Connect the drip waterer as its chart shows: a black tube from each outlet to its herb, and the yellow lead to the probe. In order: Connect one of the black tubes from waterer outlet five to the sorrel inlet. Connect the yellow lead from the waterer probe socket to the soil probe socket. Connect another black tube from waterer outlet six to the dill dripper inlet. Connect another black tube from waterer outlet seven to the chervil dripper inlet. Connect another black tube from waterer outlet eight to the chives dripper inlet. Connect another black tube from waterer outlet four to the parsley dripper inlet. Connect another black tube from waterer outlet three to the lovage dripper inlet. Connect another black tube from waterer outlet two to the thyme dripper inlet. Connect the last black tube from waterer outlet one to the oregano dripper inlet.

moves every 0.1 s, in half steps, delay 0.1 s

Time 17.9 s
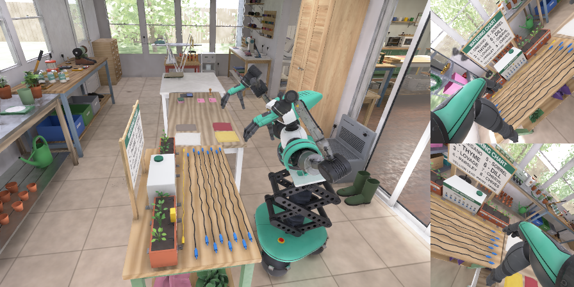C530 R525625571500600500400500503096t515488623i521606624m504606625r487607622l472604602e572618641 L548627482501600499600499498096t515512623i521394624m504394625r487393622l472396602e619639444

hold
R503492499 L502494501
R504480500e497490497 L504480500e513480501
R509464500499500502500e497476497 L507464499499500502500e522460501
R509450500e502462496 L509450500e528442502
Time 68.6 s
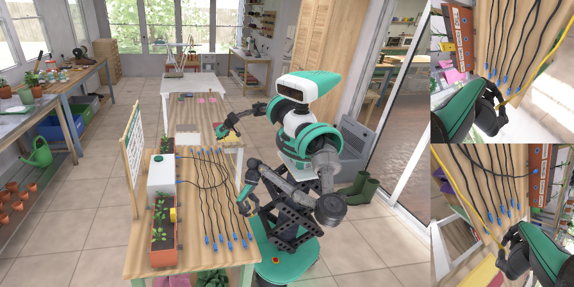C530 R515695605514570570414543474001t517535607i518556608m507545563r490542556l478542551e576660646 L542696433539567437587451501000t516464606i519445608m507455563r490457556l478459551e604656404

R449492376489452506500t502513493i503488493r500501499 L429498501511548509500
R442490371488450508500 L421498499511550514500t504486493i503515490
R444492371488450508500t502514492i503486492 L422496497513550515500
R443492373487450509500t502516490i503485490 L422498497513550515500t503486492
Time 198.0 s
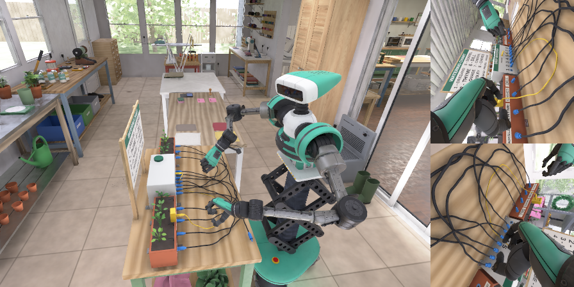C530 R487691522437568537475526407012t518527607i517566608m507543574r490540566l479539560e533649609 L500691424435574482549523416012t517472607i517434607m506457575r490460566l479461560e624656404

R529506614489546504500 L554506516500458491500e556494508
R530506617489544504500 L555508514500456491500
R532504622487546505500 L558506507500450491500
R534506628486550507500 L562508504498448490500
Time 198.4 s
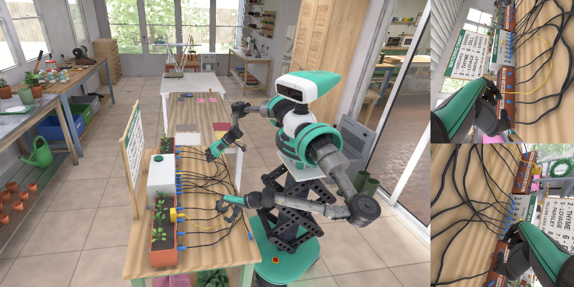C530 R494692546448570548446516417012t518527607i517566608m507543574r490540566l479539560e543650627 L512692427448577464573520435012t517472607i517434607m506457575r490460566l479461560e635662409

R535506630487550505500 L561508506498448490500
R531514630487550505500 L558512507499448488500
R527524629487550505500 L554516507499448488500
R524540625487550505500 L552536506499448488500
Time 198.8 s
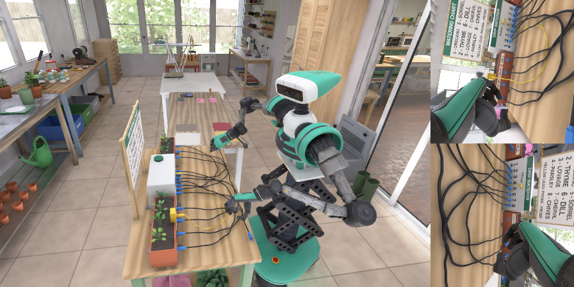C530 R501695573463574556420505440012t518527607i517566608m507543574r490540566l479539560e560647643 L524694428468579448593514465012t517472607i517434607m506457575r490460566l479461560e640675419

R522554620487548505500 L550562505499448488500
R525558615487544505500 L552574506499450488500
R531550606489538504500 L556568508499456488500
R529536586492530503500 L549550509498466490500
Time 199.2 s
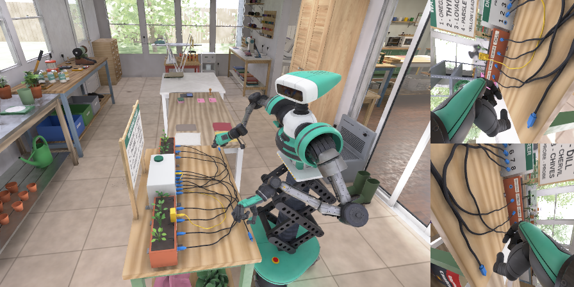C530 R507706597478578558406498467012t518527607i517566608m507543574r490540566l479539560e575640651 L536706428492580440600508498012t517472607i517434607m506457575r490460566l479461560e642684429

R522520558495522502500 L534532507499476493500
R512510532497514501500 L520520505500486496500
R507506514 L510514502500494496500
R503504503 L504508500
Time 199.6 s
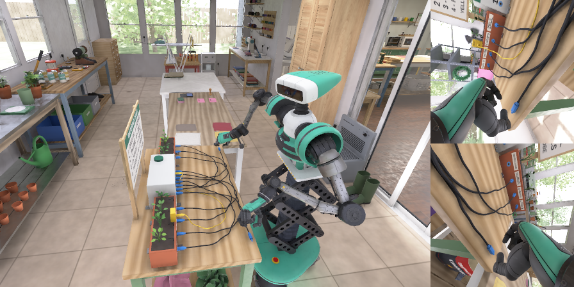C530 R511709606483580558403496477012t518527607i517566608m507543574r490540566l479539560e580637653 L541710429502580440599505510012t517472607i517434607m506457575r490460566l479461560e643687433

R502500501500500500500
R500500500
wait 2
R496506505500498500500 L500506496500498500500
R492516512 L498518486500496500500
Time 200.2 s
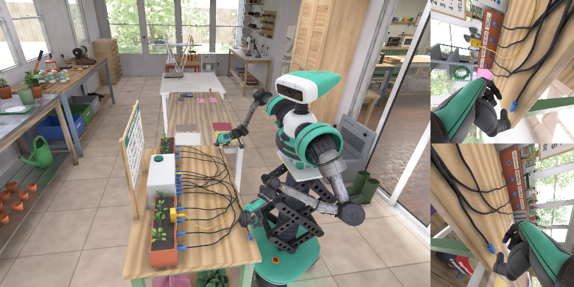C530 R511710606483580558403496477012t518527607i517566608m507543574r490540566l479539560e580637653 L542711429502580439599505510012t517472607i517434607m506457575r490460566l479461560e643687433

R489528519500496500500 L498530479500494500500
R487536523500494500500 L497538477500494500500
R490538517 L499536482
R494534508 L500532491
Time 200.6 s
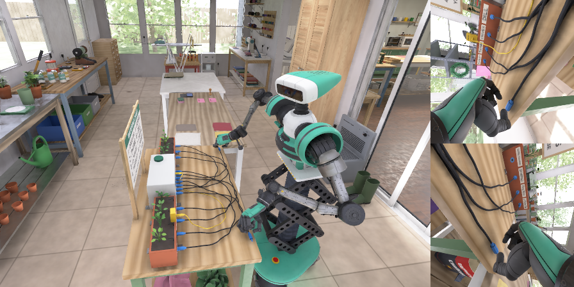C530 R509716610482580558403496474012t518527607i517566608m507543574r490540566l479539560e581638653 L541717425505580440599504514012t517472607i517434607m506457575r490460566l479461560e644687434

R499526502 L501526498
R501518498 L500518500
R500510500 L500512500
Lt503500501
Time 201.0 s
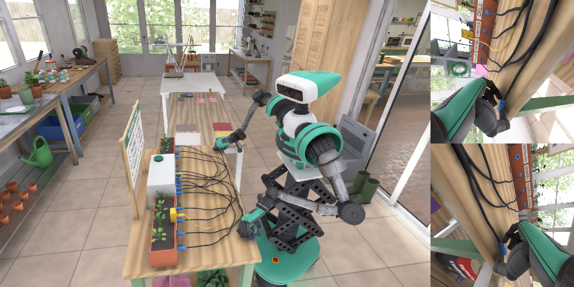C530 R508720610481580557404496474012t517528606i517566608m507543574r490540566l479539560e579639652 L541721425505579439599505514011t515472606i517434607m506457575r490460566l479461560e645687435

Li500500501
Lt504500501
hold
R501502498t501504501i500495500 L499508502t503496501i501504501
R502500495 L500504504
R502500495 L502504505i500505500
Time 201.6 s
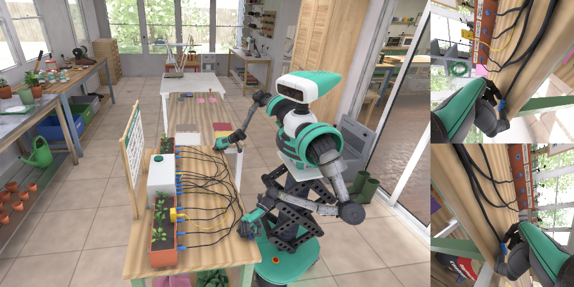C530 R509720610481580557404496474009t516529606i518564608m507543574r490540566l479539560e580639652 L541721425504579439599505514010t516471606i518435608m506457575r490460566l479461560e644687435

Rt501503500i500495500 Lt502497500i501506500
Ri501495500
Rt501502500i501495500 Li500505500
Rt501498500i500499500 Lt501498500i501505500
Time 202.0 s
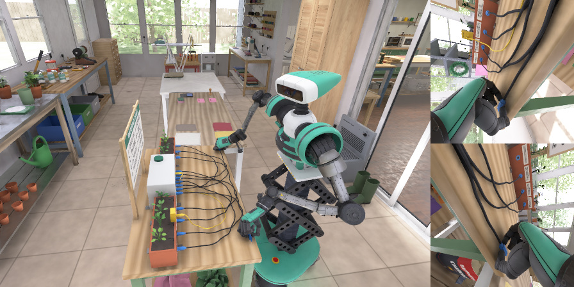C530 R509720610481580557404496474004t517533606i518559608m507543574r490540566l479539560e579639652 L541721425504579439599505514004t517467606i518439608m507457575r490460566l479461560e645687435

Rt501505497i501495497m500501499r500500499l500500498 Lt501500500i500501499
Rt502511494i502490493m500500497r500500497 Lt501496498i501506497m500500498r500500499l500500499
Rt502514493i503487492m500500497l501500497 L502506501t502491495i502511494m500500497r500500497l500500497
R500498500m500500497r500500497 L502502501t502487493i503514492m500500497
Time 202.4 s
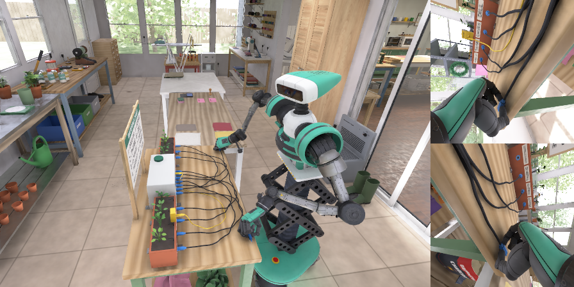C530 R509720610481580557404496474003t517533606i518558607m507543572r490540564l479539558e579640652 L541721425504579439599505514002t517466605i518441607m507457573r490460566l479461559e645687435

R500496500t502515493i503486493m500500497r500500497l501501497 L502500501m500500497r500500497l501500497
R503482499t502512494i503488494m500500497r500500497 L504486502t502486493i503515492m500500497r500500497
R507464499t501508496i502492496m500500497r500500497l500500498 L507468503m500500497r500500497l501500498
R512450499501500498500t501506497i500494497m500500497r500500497l500500498 L509450504499500497500t502488494i503513493m500500497r500500497l500500498e495494487
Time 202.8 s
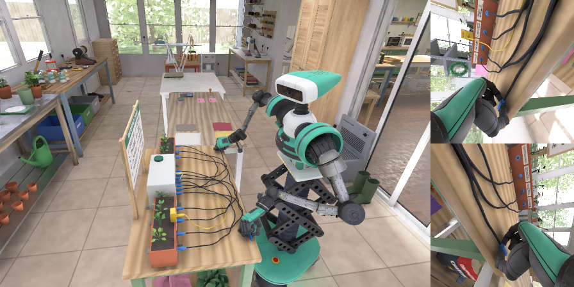C530 R509718610481580557404496474001t517534606i522557608m507543568r490540560l479540555e581638653 L542719425505580440599505514002t517466606i518442608m507457569r490460562l479461556e645687435

R513440500502500496500i497494496m500500497l500500498 L511440505501500494500t501492496i501508496m500500497r500500497l500500498e486494483
R513436500509502484500m500500497r500501498l500501498 L509434504498500479500t501493496m500500497l500500498e454504475
R513430500518504471500m500501498 L506430505496500461500m500500497r500499498l500499498
R513444500519502463500t501508496i502492496m500501498l500501499 L508440506496502456500t501491495i502509495
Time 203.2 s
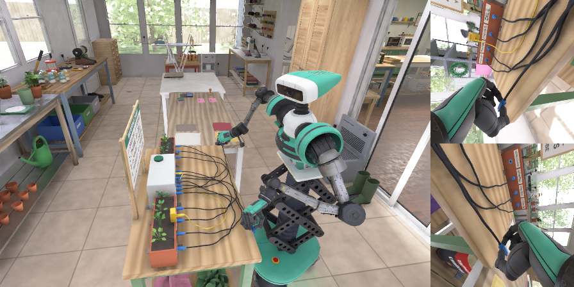C530 R512706610487578561403504475002t518534606i518558608m507544564r491540558l479540552e583634654 L544707426512578439599495514002t518466606i518442608m507457566r491460559l479460553e636688430

R512462499517502468500t501509495i502490495m500501499r499501499l500501499 L510458507498502462500t501490494i502510494m500499498r499499499l500499499
R512478499514502474500t501511494i502489493 L510474507497502468500t501488493i502512493r499499499l500499499e436494475
R512482499513502475500t501509495i501490494r499501499l500501499 L505478509498504471500t501487493i502513492m500499499e433440425
R509484500513502477500t500506497i501493496r500502499 L498482510497506472500t501485492i503514491m500499499r500499499l500499499e426378383
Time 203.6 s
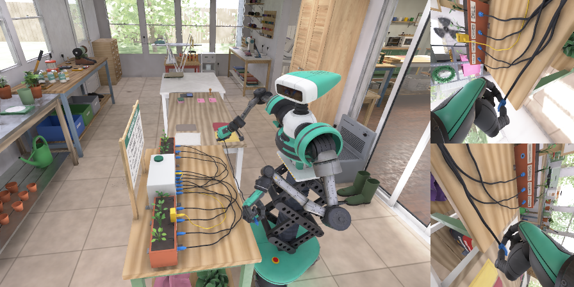C530 R516698610505572569406527478003t518534606i518558608m507545563r490541556l478541551e578636652 L547698428530571436595470512002t518466606i518442608m507456563r490459557l478459552e621684421

R507492499513504477500 L504490502497502472500r500498499e429348386
R506498496512504479500e465512486 L508498497497496472500t503486493i497514491e439374426
R505498498512502479500 L508498501499498473500i501516490e448408461
R501496492510496483500 L499496508503504479500e454430479
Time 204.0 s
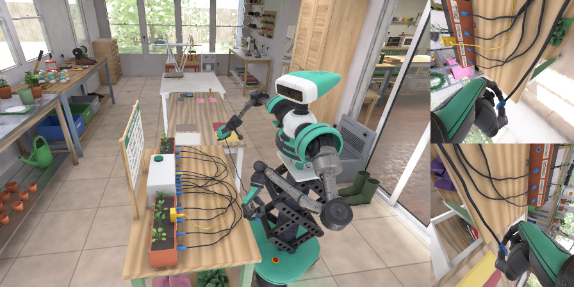C530 R518696609517564575411543483003t518534606i518558608m507545563r490543556l478542551e571639650 L548697428543561433587452512001t515465605i520442609m507455563r490457556l478458551e607659405

R486498472503482488500 L476496524509518491500e465460491
R463496450495466496500 L448496542515534507500e472492503
R442496434489454504500 L423496559520546520500e476508509
R431498425485448509500t501508496i502491495 L408496566523550526500
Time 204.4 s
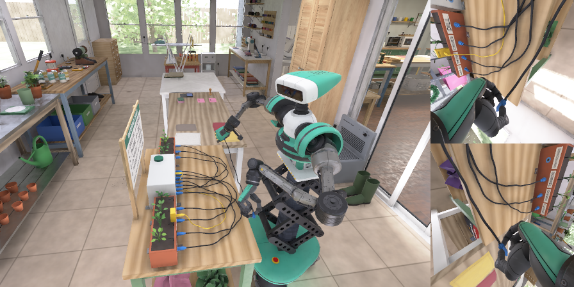C530 R513696602509562578418549470003t518534606i518558608m507545563r490543556l478542551e565641646 L541696434533564431586449495002t517466606i518442608m507455563r490457556l478458551e601655404

R426498422483444512500t501510495i502490494 L403496568523552530500
R426502422482444511500t501511494i502489493 L404500566525552531500
R427504425482444511500t501513493i502487492 L405502564525552531500
R428506427480446511500t501514492i503486491 L405504560527554532500
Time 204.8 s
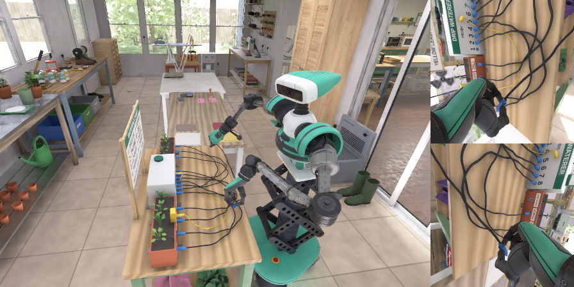C530 R496696586476570567434539436003t518534606i518558608m507545563r490543556l478542551e560643643 L520696449495578438585470456002t517466606i518442608m507455563r490457556l478458551e598658406

R431506434477446507500t501514492 L411506556530552531500
R433508439474448504500t503515493i499485491 L415508551533552528500
R436510442474448504500 L419510549535552525500
R436512442474448504500 L419514547535552525500
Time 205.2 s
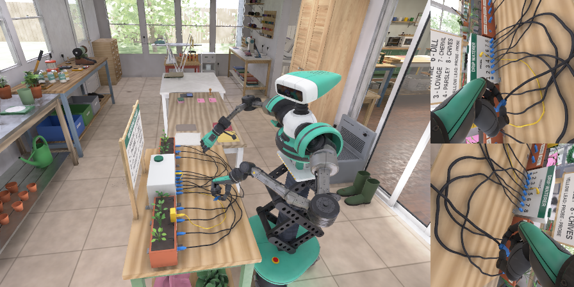C530 R481698572453577543461526411002t516535606i518558608m507545563r490543556l478542551e557645641 L500698461461584463566498425002t517466606i518443608m507455563r490457556l478458551e598660407

R438514443475450502500 L420514545535550525500
R439514446475452502500e470508475 L422514541532548526500
R443512452477456503500 L426512537530542525500
R444510459479458503500 L432512533528538521500
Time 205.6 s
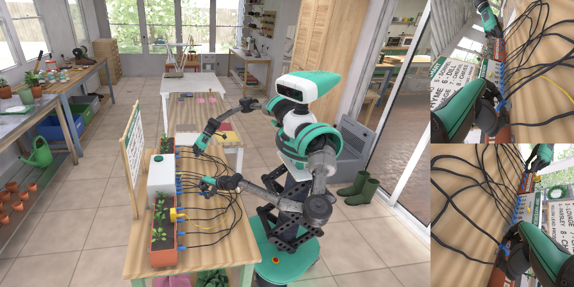C530 R468701559442581511495510401002t516534606i518557608m507545563r490543556l478542551e551647636 L484701472442581500535525410002t517466606i518443608m507455563r490457556l478458551e591664411

R448512465483468503500 L437512526523530517500
R449512472488480503500 L442514517517522512500
R452512480495488502500 L448514509507512508500
R453512487t503513493i503487491 L453512501
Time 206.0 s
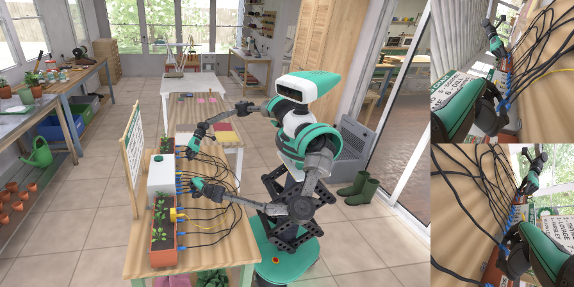C530 R457704551441580492514500401002t517534606i518557608m507545563r490543556l478542551e544652627 L470704477436574522514540410002t517466606i518443608m507455563r490457556l478458551e581673422

R466510493t503511494i503488492 L468510499
R484504497t502506497i502492495m500501499 L482504496t502489494i502511493
Lt502490495i502510494
Lt501493497i501507496r500499499
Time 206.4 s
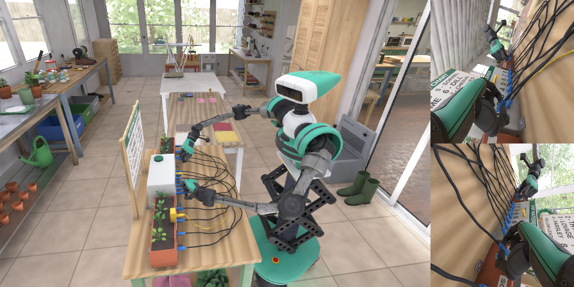C530 R451706550441580491516500401003t518534606i519557608m507545562r490543556l478542551e542654623 L464706477436573523513540409002t518466606i518443608m507455563r490457556l478458551e577674426

R500500500t501507497 L502500501
hold
hold
hold
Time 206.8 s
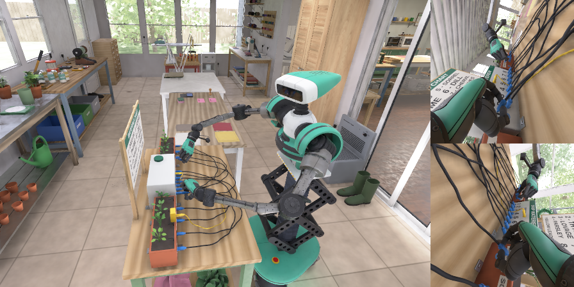C530 R451706550441580491516500401003t518534606i519557608m507546562r490543556l478542551e542654623 L464706477435573523513540409002t518466607i518443608m507455563r490456555l478458551e577674426

R499514502500500496500 L500516500501500503500
R496530500500498491500 L497532501500502504500
R495538498500498489500e487508475 L495540502500502504500
R492534499501498492500 L493534501500502504500
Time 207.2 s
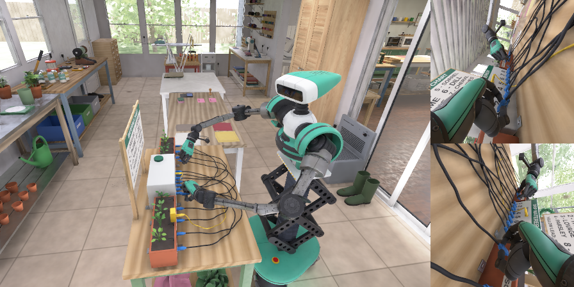C530 R451710550444582490516499401003t518534606i519557608m507546562r490543556l478542551e540656620 L464710477434572523512540409002t518466607i518443608m507455562r490456555l478458551e577677429

R492520499 L491522500
R492510499501500498500 L489512500
R492502499 L487500499
R492500499 L490500498
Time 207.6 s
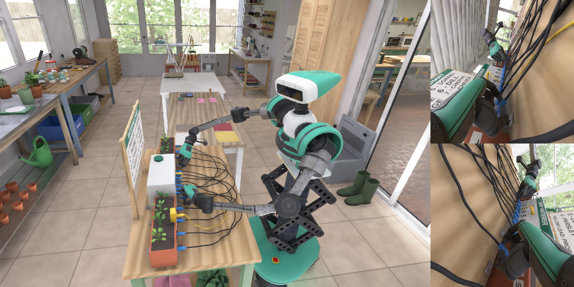C530 R449714550447584491517500401003t518534606i519557608m507546562r490543556l478542551e539656616 L462714477433571524510541409002t518466607i518443608m507455563r490456555l478458551e575678432

R492498499 L492500499
R494498499 L494500499
R494500499 L494498499
R494500499499500502500 L494498499
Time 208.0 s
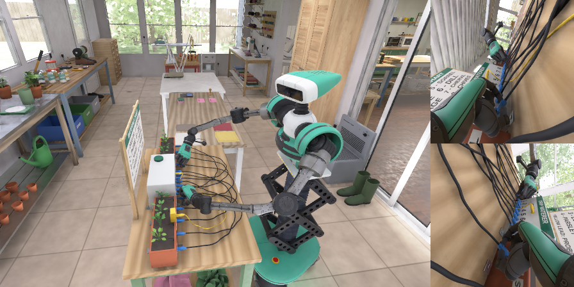C530 R447714550447584491517500401003t518534606i519557608m507546562r490543556l478542551e538657615 L460715477433571524511541409003t518466607i518443608m507455563r490456555l478458551e574677433

R494496499493500506500 L495496498507498508500
R494494499487502509500 L495496498516494514500t501490495i502509495
R493492501483502514500t500509496i501491494m500499501 L495498496519492517500t500489494i502510494
R493490501485502518500t500510496i501489494 L495496496514490517500t500492496i501508496
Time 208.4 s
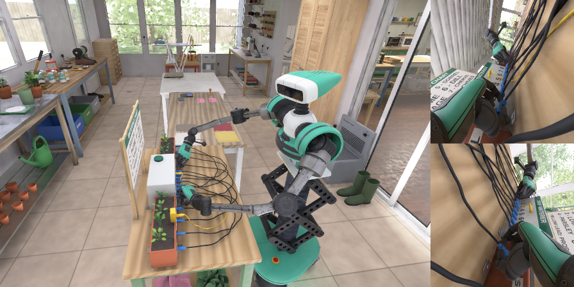C530 R447714549443581486516495401003t519534606i519557608m507546562r490543556l478542551e540659617 L459714477429565527510548413003t518466607i518443608m507455563r490456555l478458551e575681436

R491490500499502517500t500512495i502488493 L494496495494492513500
R489492500513500515500t500513493i503486491 L492494494475494506500t500490495i502510494
R492494499514500508500t500515492i503485490 L492494494477496503500t500488494i502511493
Rt501516492i502484490 Lt500487493i503513492
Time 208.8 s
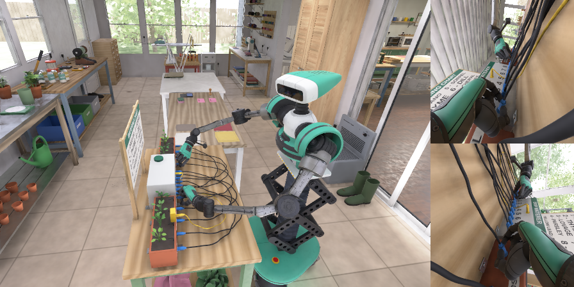C530 R446712549435575487517498401003t519534607i520558608m507545563r490543556l478542551e541659618 L458713477423561520510542410003t518466606i518442609m507455563r490456555l478458551e577682434

Lt500485492i503514491
Lt501484491i504516490
Rt500517491i503484489 Lt501483490
R493496501t502523486i505478484 Lt502477485i505522484
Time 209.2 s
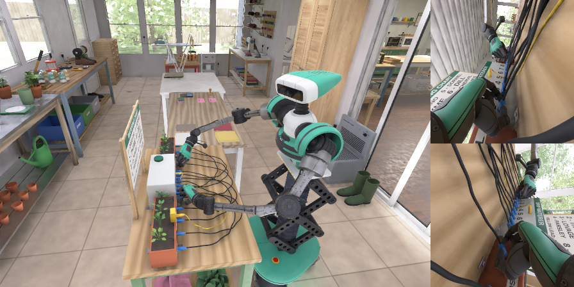C530 R446712549435575489517499401003t519534607i519558608m507545563r490543556l478542551e541659618 L458713476423561519510541409003t518466606i518442609m507455563r490456555l478458551e577681434

R491496500t502524485i505478483 L492498494t502476484i505523483
R488496501t502524484i505477483 L491498491
R486496502 L489498491
R483496503 L488498492
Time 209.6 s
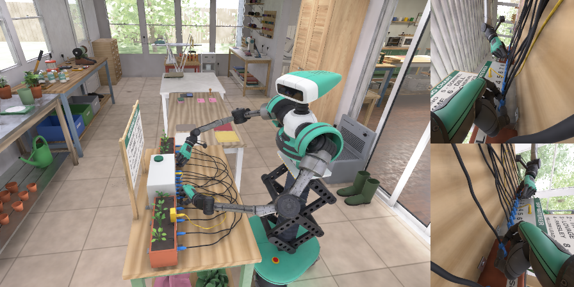C530 R445712549435575488517499401003t520534607i519558608m507545563r490543556l478542551e541659618 L458713476423561519510541409002t518466606i519442609m507455562r490456555l478458551e576681435

R483498503t500524484 L486498492
R480498504 L486500492
L484500491
R481498502
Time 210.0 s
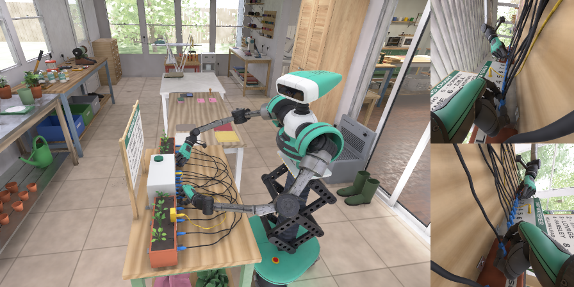C530 R445712549435575488517499402002t521534607i519558608m507545563r490543556l478542551e540659617 L457713476423561519510541409002t519466606i519442609m507455563r490456555l478458551e576681435

R480498504 L484498491
R479498503 L483498490
hold
R481498502 L483500490
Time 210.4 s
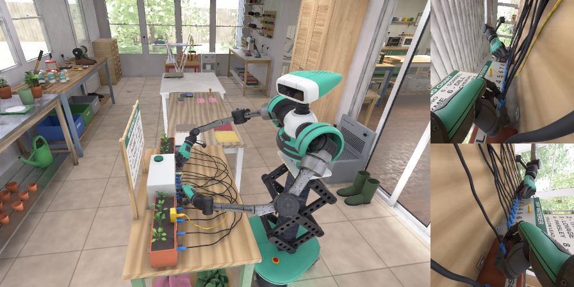C530 R444712549435575488517499402002t521534607i519558608m507545563r490543556l478542551e540659616 L457712476423561519510541409002t519466606i519442609m507455563r490456555l478458551e575681436

R483498503 L484500491
hold
hold
hold
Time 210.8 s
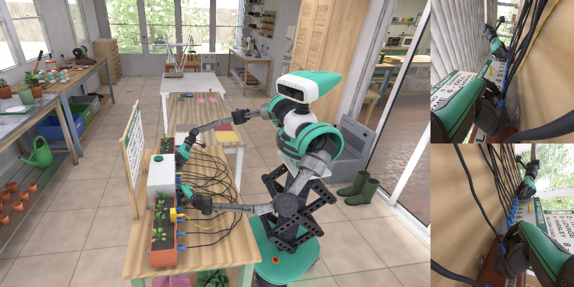C530 R444712549435575488517499402002t521534607i519558608m507545563r490543556l478542551e540659616 L456712476423561519510541409002t519465606i519442609m507455563r490456555l478458551e575681436

R491498500t498516491i503484490 L493500497t500484491i503517489
R500498500t500504498i501495498 L499498502t500496498i501505498e503496488
Rt500499500i500501500 Lt500501500i500499500
R501498498t500498500 L500498500t500502500i500498500
R503494499t500498500i500503500 L503496499t500502500i500497500
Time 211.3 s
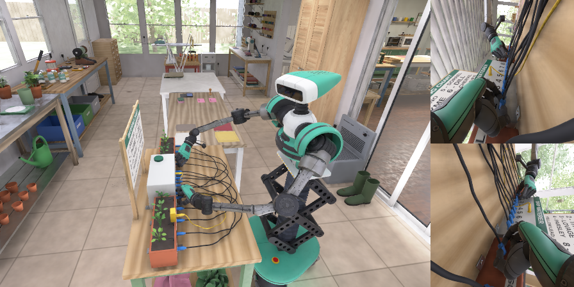C530 R444712549435575489517499401004t521533607i519558608m507545563r490543556l478542551e540659617 L456712476423561518511541409004t520467606i519441609m507455563r490456555l478458551e575680434

R506490501t500498500i500503500 L510492498t500503500i500497500
R514484502t499494500i499507500m500499503r500499502l500499501e503484517 L520486496t499507500i499493500m500501503r500501502l500501501
R523476504t497489500i498512500m500500506r500497503l501497503 L530478492t498511501i498489499m500501506r500503504l501503503
R534462507t496490501i498512500m500500506r500498506l500499504 L545464488t497510501i498488499r500502504l500501504
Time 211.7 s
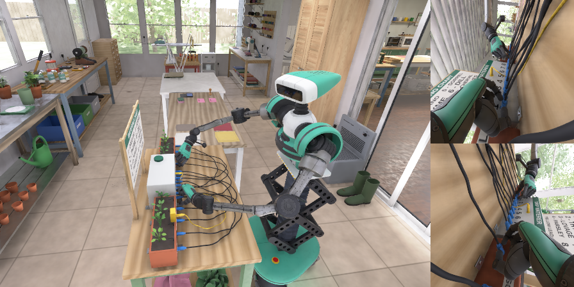C530 R446710549435575489517499401012t521528607i518564608m507544565r490542557l478541551e541656620 L458710475423561518511541409012t519473606i518435609m507456564r490457557l478459551e579680431

R546454510501502498500m500500506r500499504l500499503 L557454480496498498500t498506500m500500506r500501507l500501503
R555448514502510496500t498498499m499499505l500499505 L562446475487490490500i499497499m500500506r500501505l500501505
R561448515500518496500r500500502 L563446472480482482500r500501504
R563448516501524494500m500500502l501500504 L563444467477476478500r500500502l501500504
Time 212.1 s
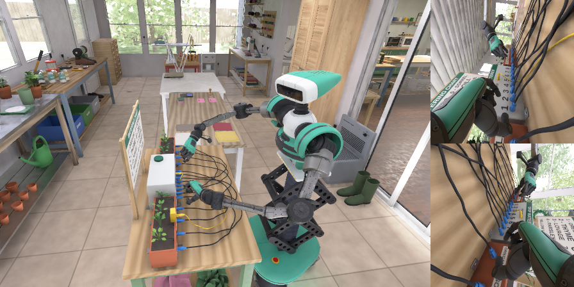C530 R455700551435575492512500401024t517520607i517574608m506543572r490540561l478539557e547650631 L470701471425565510517534408025t517481607i516425608m507456572r490460564l478461557e589670416

R565452516501528492500r500500502l501500502 L567446464476476476500r500500502
R565450516500530491500m500500501r500500502 L566446462477474474500
R565450516499530493500r500500502 L564446461475472473500
R555456514501526494500r500500502 L555452466477476478500
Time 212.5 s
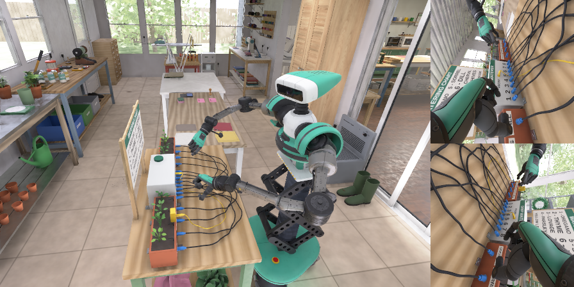C530 R469689555438578504492499400024t517520606i517574608m506543574r490540564l479539559e555643640 L484691462437576486537514408025t517481606i516426607m507456574r490460566l479461560e596654405

R541470512501520494500 L540464474483482484500
R524484506500512496500 L523480484492488490500m500500501
R508492501
R500498500
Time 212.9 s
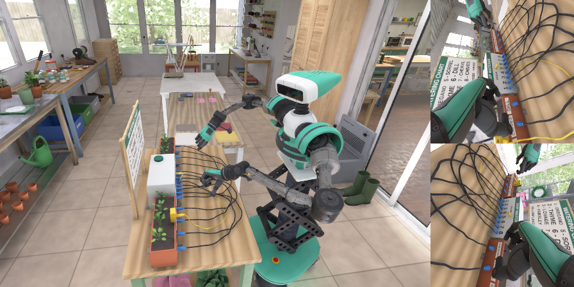C530 R477684557441580512480500402024t517520606i517574608m506543574r490540566l479539560e558641642 L492684457446579471548501412025t517481606i516426607m507456574r490460566l479461560e598650404

hold
L500498500
hold
hold
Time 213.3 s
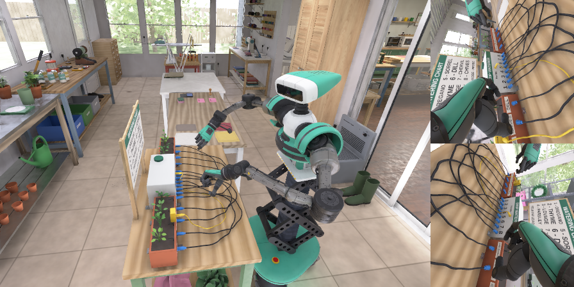C530 R476684557441580512480500402024t517520606i517574608m506543574r490540566l479539560e558641642 L492684457447580471548500412025t517481606i516426607m507456574r490460566l479461560e598650404

hold
hold
hold
hold
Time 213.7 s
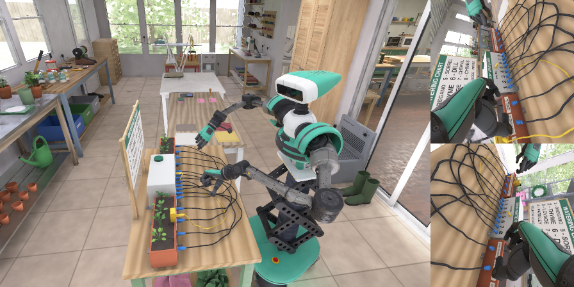C530 R476684557441580512480500402024t517520606i517574608m506543574r490540566l479539560e558641642 L492684457447580471548500412025t517481606i516426607m507456574r490460566l479461560e598650404

hold
hold
hold
hold
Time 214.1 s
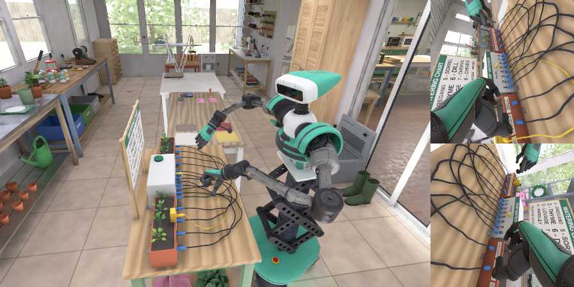C530 R476684557441580512480500402024t517520606i517574608m506543574r490540566l479539560e558641642 L492684457447580471548500412025t517481606i516426607m507456574r490460566l479461560e598650404

done
